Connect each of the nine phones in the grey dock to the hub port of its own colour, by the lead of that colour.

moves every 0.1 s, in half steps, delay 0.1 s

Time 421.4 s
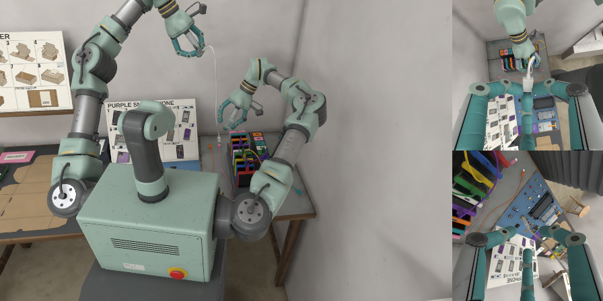C540 R503666482454587480418450471044t500470646i526515647m474515646e562615430 L479598483550586499541475412009t500516633i514492633m496497627e410588441

hold
R496496499500492500500t500501500i498499500m501500500
R494498499500482500500t500504499i494497498m505497498
R488498503500462500500t500503500i498499500m502499500
R485500506500446500500t500503499i496498499m504498499
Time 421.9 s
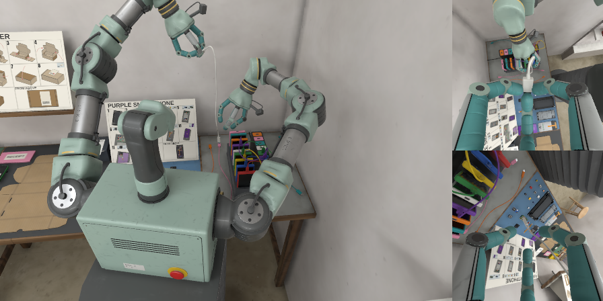C540 R503666482455587479419450469041t500472646i524514646m475514646e561615430 L479598483550586499541475412009t500516633i514492633m496497627e410588441

R479498509500432500500t500500501i501501501m500500501
R477500509500424500500
R477500509500422500500
R477500507500424500500i501500500
R480498504502434500500
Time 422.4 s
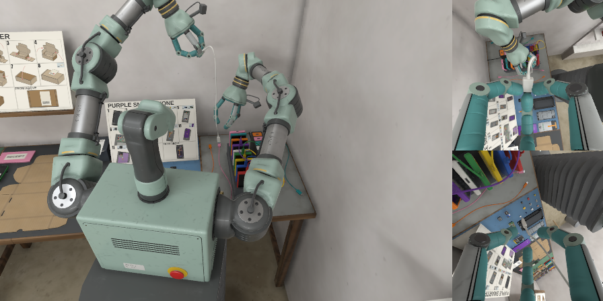C540 R501666484468587462439450439038t500473647i523514647m477513646e542615439 L479598484550586499541475412009t500516633i514492633m496497627e410588441

R482496500502448500500
R488496498502466500500
hold
hold
hold
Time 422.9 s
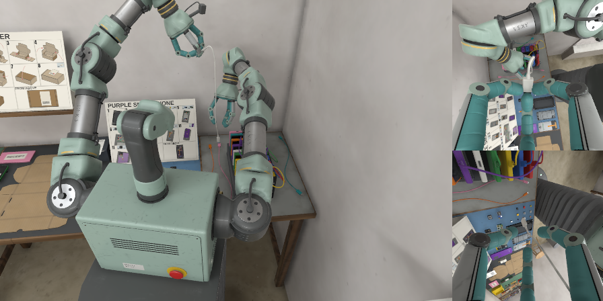C540 R498666485482587454462450422038t500473647i523513646m477513646e524617443 L478598483550586499541475412009t500516633i514492633m496497627e410588441

hold
R501500490
hold
hold
hold
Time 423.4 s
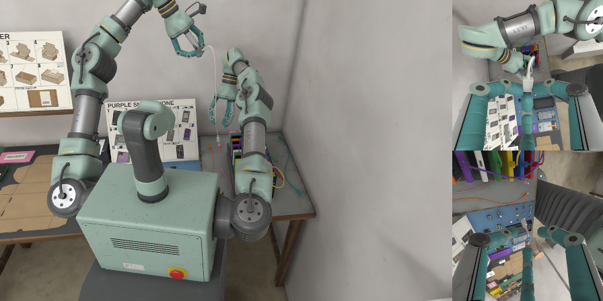C540 R498666485482587454463450421038t500473647i523513646m477513646e523617443 L478598483550586499541475412009t500516633i514492633m496497627e410588441

hold
hold
R498510486t500506500i496498500m504498500
R496522480
R488538471t500506500i496498500m504498500
R486550466498500502500t500505500i496498500m504497500
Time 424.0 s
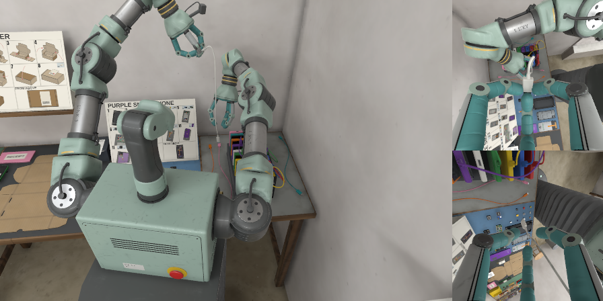C540 R498668484482587454463451421030t500478647i521512646m480512647e525617443 L478598483550586499541475412009t500516633i514492633m496497627e410588441

R481554464i496498500m504498500
R484550468i499499500m501499500
R487534475t500505498i495497498m505497498
R492520483t500500499i498499500m501499500
Rt500499500
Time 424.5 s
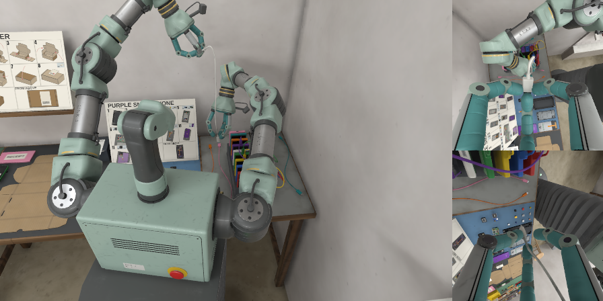C540 R495677479482586453463449422019t500484646i516509646m485509646e534619442 L479598483550586499541475412009t500516633i514492633m496497627e410588441

hold
hold
Rt500504500i497498500m503498500
Rt500505500i496498500m504498500
Rt500505500i496498500m504498500
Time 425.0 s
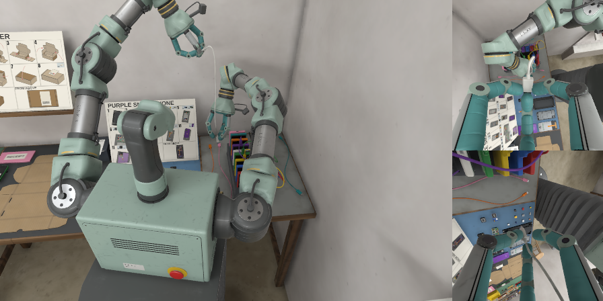C540 R495678479482586453463450422017t500484647i514508647m485508647e535620442 L478598483550586499541475412009t500516633i514492633m496497627e410588441

Rt500505500i496498500m504498500
Rt500505500i496497500m504498500
Rt500505500i496497500m504498500
Rt500505500i496497500m505497500
Rt500500499i499500500m505497500
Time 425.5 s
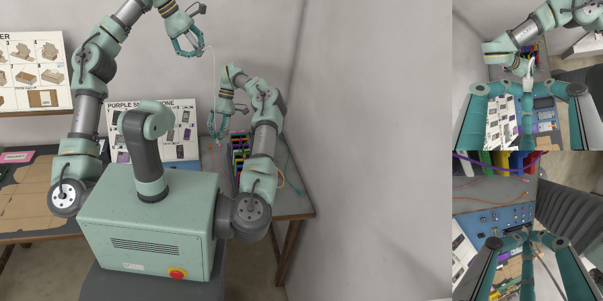C540 R495678479482586453463450422005t500491647i509505647m490506647e535620442 L478598483550586499541475412009t500516633i514492633m496497627e410588441

Rt500503499i496498498m504497498
Rt500506497i492496496m508495495
Rt500508497i491495495m508495494
Rt500506497m508496495
Rt500506497i491495495m509495494
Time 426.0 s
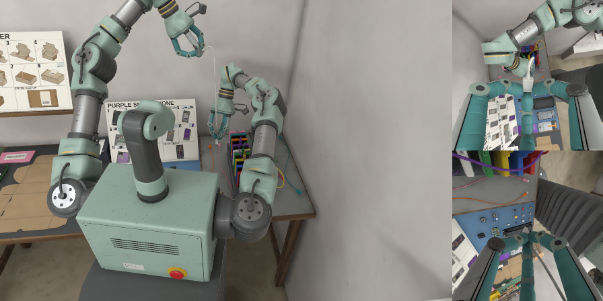C540 R495678479482586453463450422000t500494646i507504646m493505647e535620442 L478598483550586499541475412009t500516633i514492633m496497627e410588441

Rm508495495
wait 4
R501498494
R501498492
hold
R501498494
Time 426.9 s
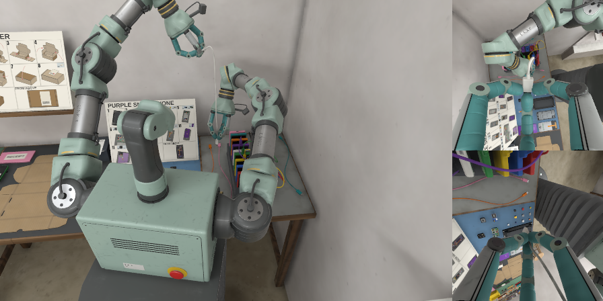C540 R495678479482586453463450422000t500494646i507504646m493505647e535620442 L478598483550586499541475412009t500516633i514492633m496497627e410588441

hold
hold
B500500505
B500499518
B500497536
B500495553
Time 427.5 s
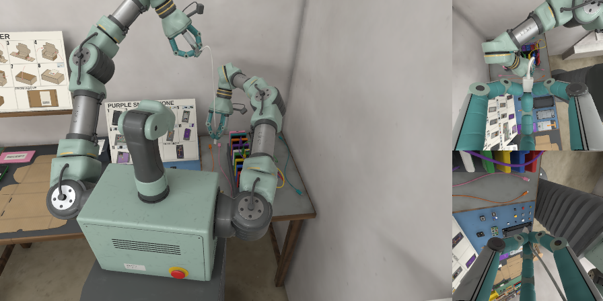C540 R492678480483586452466450421000t500494646i507504646m493505647e534620443 L475598484550587500544475413009t500516633i514492633m496497627e409588440

B501494563
B501494565
B501495560
B500496549
Lt499492495i493511493m500501500 B500498532
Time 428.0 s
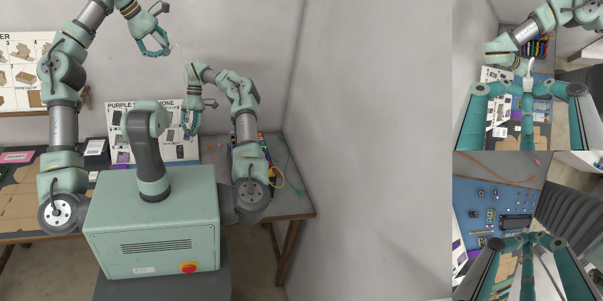C540 R466678483494586450483450415000t500494646i507504646m493505647e516620456 L449598484549586511561475425009t500516633i514492633m496497627e394588428

hold
hold
hold
hold
hold
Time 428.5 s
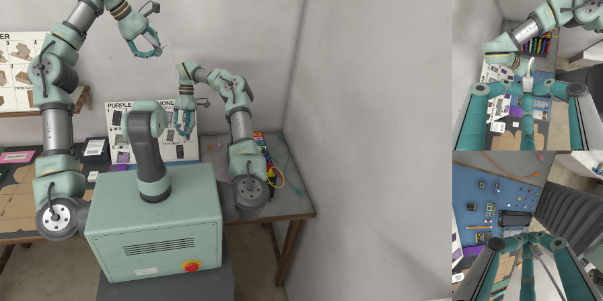C540 R462678483495586450487450415000t500494646i507504646m493505647e511620459 L445598483549586513564475427008t500516633i514492633m496498627e390588424

hold
hold
R514498498502498500500 L509512491502498498500
R532500502506494499500 L523530487503494494500
R562504508510488499500 L542558481505490489500
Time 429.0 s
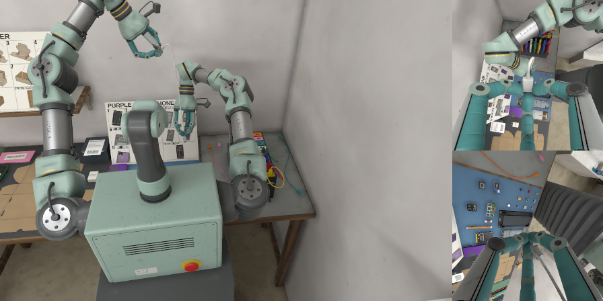C540 R462678483496586450487450414000t500494646i507504646m493505647e511620459 L445599483549586513564475427008t500516633i514492633m496498627e390589424

R584506514514484500500 L557580475506486485500
R607508517518480500500 L575600468507482479500
R624510521522476499500 L586616463509478475500
R636510523524474499500 L595628458511476472500
R642510524526472499500 L599632455511476472500e473638542
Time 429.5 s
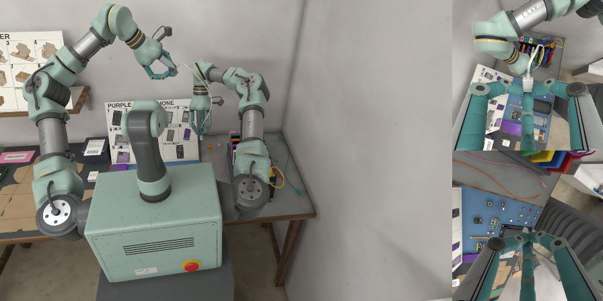C540 R480680487501591459497459409000t500494646i507504646m493505647e524617458 L457617479556580523569471433008t500516633i514492634m496498627e378604429

R644512524526472499500 L597630454511478472500
R642512524524472499500 L591622456509480473500
R636522523522474497500 L576598462507484477500
R624534523518478498500 L553568473504488483500
R599552518514484498500 L530538482
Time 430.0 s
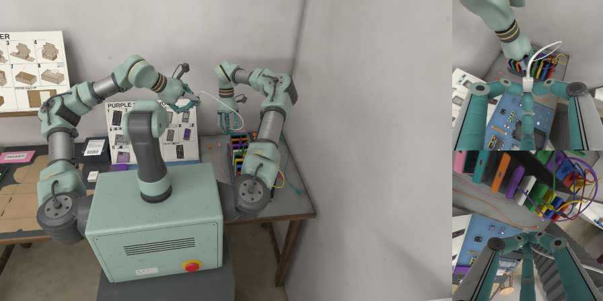C540 R508683494508597475514475404000t500494646i507504646m493505647e544614453 L475640473564568537572464441008t500516633i514492634m496498627e375627436

R572566513
R543564507
R522550501
R508530499
hold
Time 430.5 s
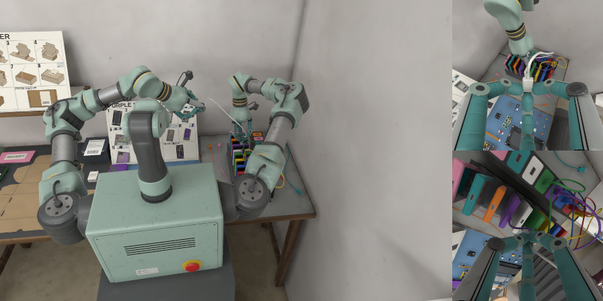C540 R520695496509598480519479404000t500494646i507504646m493505647e554620451 L478644472565566538572462442008t500516633i514492634m496498627e376632437

hold
hold
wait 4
R496496499 L496498499
L496496499
hold
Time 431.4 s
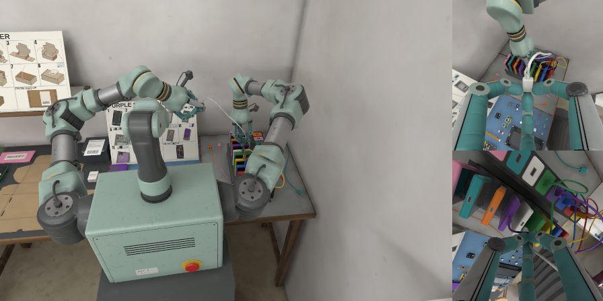C540 R520696496509598480519479404000t500494646i507504646m493505647e554621451 L478644472565566538572462442008t500516633i514492634m496498627e376632437

hold
R498496496
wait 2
R500506498502502500500
R502514500502504500500
R502522500502506500500
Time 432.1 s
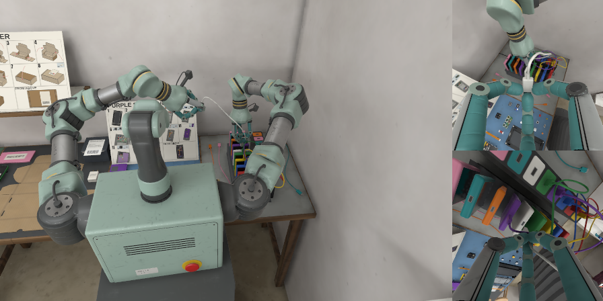C540 R520696497509598481519479404000t500494646i507504646m493505647e554621451 L478644472565566538572462442008t500516633i514492634m496498627e376632437

R500520498
R498518496
R497516494
R497516494
R496514497
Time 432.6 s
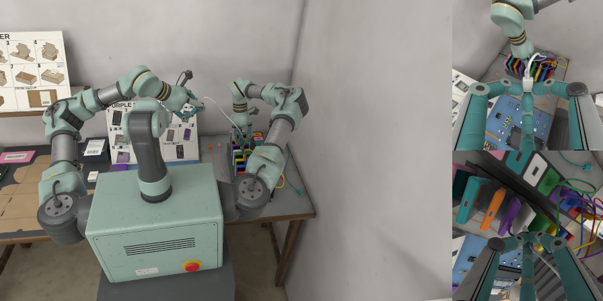C540 R520700497509598481516480403000t500494646i507504646m493505647e554623452 L478643472565566538572462442008t500516633i514492634m496498627e376632437

R498512496t500506497m509494494 L498498498
R498510498t500507496i490494494m510493493
Rt500508496i489493493m511493493
hold
hold
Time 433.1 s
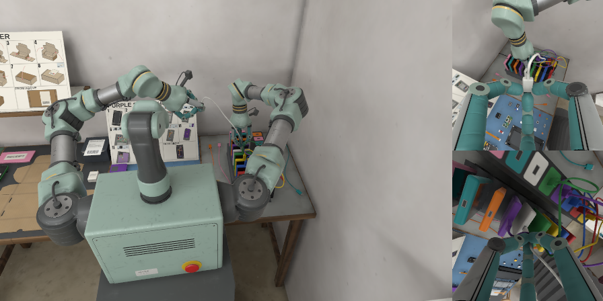C540 R520701497509598481516480403000t500495646i507505646m493505647e554624452 L478643472565566538572462442008t500516633i514492634m496498627e376632437

Rm511492493
hold
R500510498
R500516498
R500520498
R502522498
R502522498
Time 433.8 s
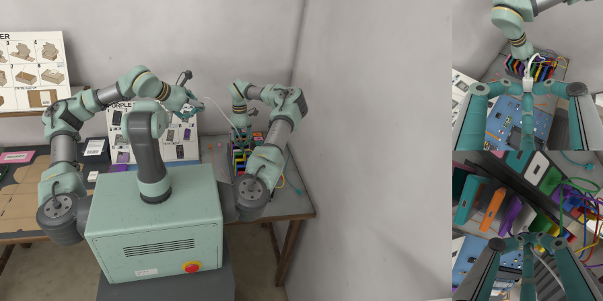C540 R520702497509598481516480403000t500495646i507505646m493506647e554625452 L477643471565566538572462442008t500516633i514492634m496498627e376632437

hold
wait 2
R502518498
R502522498
R504524500
hold
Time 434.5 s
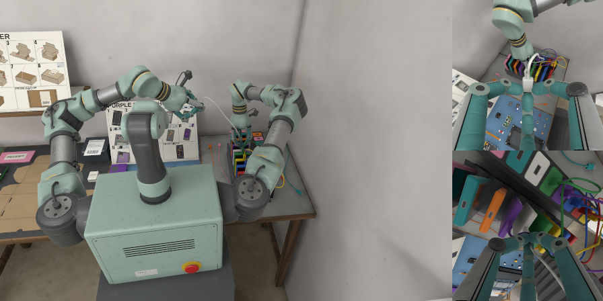C540 R520702497509598482516480403000t500496645i507505646m493506647e554625452 L477643471565566538572462442008t500516633i514492634m496498627e376632437

hold
hold
R504520498
R502514498t500506497i489492494
R500506496t500502498i494494496m506494495
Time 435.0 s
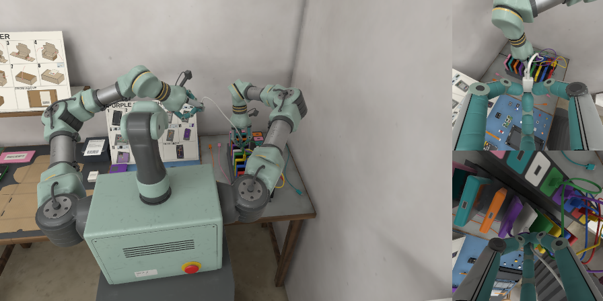C540 R520702497509598481516480403000t500496645i507506646m493506646e553625453 L477643471565566538572462442008t500516633i514492634m496498627e376632437

R498500496t500493500i502499499m498499498
R498498496t500488501i508503500m493502500
R498496496t500487502i509504501m492503501
R500494496502500500500t500487502i509505502m493503501
R500492496t500488503i507505503m497502501
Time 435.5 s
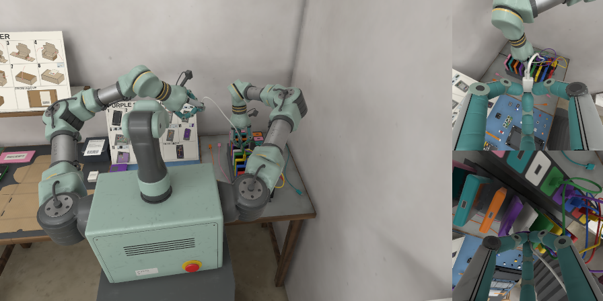C540 R519702497509598481516480403009t500490644i511505645m488507646e554625452 L478644472565566538572462442008t500516633i514492634m496498627e376632437

R502486498t500489502i506505502
R500476500t500487503i508506502m497502500
R503456510t500487502i507506501
R503432522t500491502i501502500m498501500
R503408538502496502500i497499499
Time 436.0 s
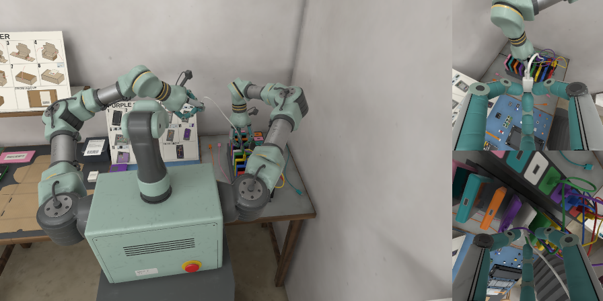C540 R519700497509598481516480403028t500478646i521512647m483510647e554623452 L478643472565566538572462442008t500516633i514492634m496498627e376632437

R497388543502490504500t500497501i496497499
R481372527505474509500t500500501 L495496495502500498500
R460354505510456517500t500504498i497498498m504497498 L493492493
R440346471513436525500t500509497i493496497m509495497 L491488489503500496500
R431356446514422529500t500505498i499500500m501499499 L489484489503500494500
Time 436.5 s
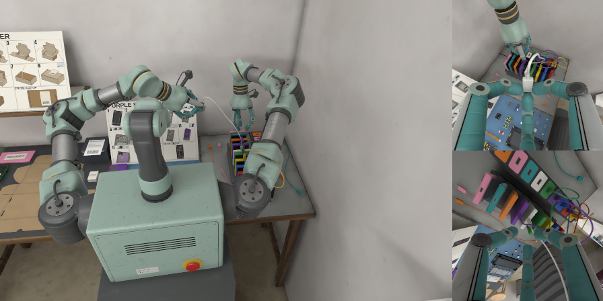C540 R518680503507598484527482405028t500474648i517510646m483510647e549613451 L478643472565566538572462442008t500516633i514492634m496498627e376632437

R427356435514414531500t500505498i497498499m503498498 L489482489505500493500
R423358431512410533500t500500501i503502502m495503502 L487482492505500491500
R423358431512410533500 L485482492505500491500
R421358431512410533500 L483482490505500491500
R419356432512410533500 L485482490505500491500
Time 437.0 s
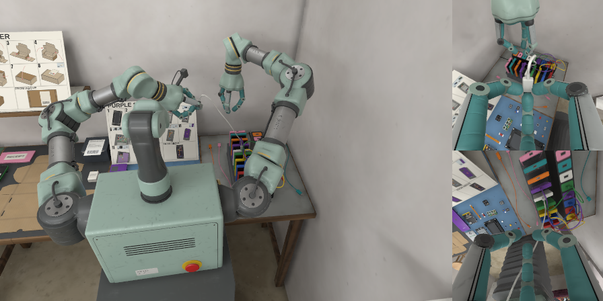C540 R504653493493599492575500434022t500480646i516509646m485509646e553600443 L476641471568561540571461441008t500516633i514492634m496498627e373633436

R419356430512408533500 L487482490
R419356430512408535500 L491486491503500496500
R421360431512410535500
R423368433512412533500
R430384440512418531500
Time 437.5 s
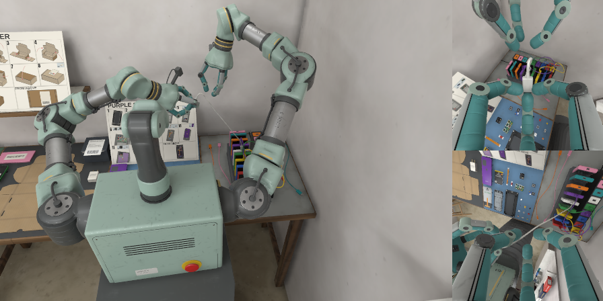C540 R488626480476597491597523488024t500480647i517510646m483510647e550590437 L473638469570558542569459440008t500516633i514492634m496498627e370634435

R446426452511434525500
R464476468506452519500
R484526484503472512500
R500554496
R504552501e520528514
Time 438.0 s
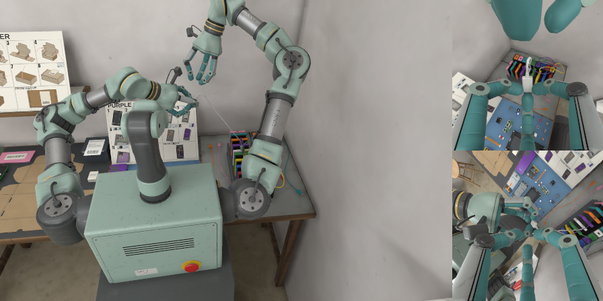C540 R478613472466593484588537530024t500480647i517510646m483510647e546587437 L473638469570557542569459440008t500516633i514492634m496498627e370634435

R504536500
R502516498
R500506496
hold
hold
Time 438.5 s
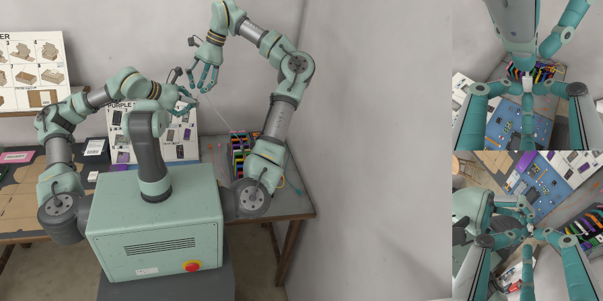C540 R479620472465592484587539532024t500480647i517510646m483510647e549590438 L474638469570558542569459440008t500516633i514492634m496498627e370634435

hold
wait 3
R499498494
L500498496
hold
hold
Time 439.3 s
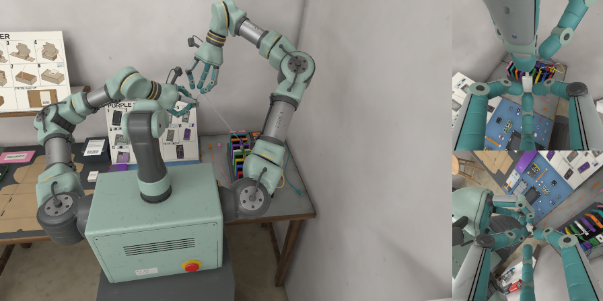C540 R479621472465592484587538532024t500480647i517510646m483510647e549590438 L473638469570557542569459440008t500516633i514492634m496498627e370634435

hold
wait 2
R498506496496500502500t500502500i498499500m502499500
R498514498491502507500t500505500i496498500m505497500
R498530498484502514500
R498540498478502519500t500503499i496498498m504498498
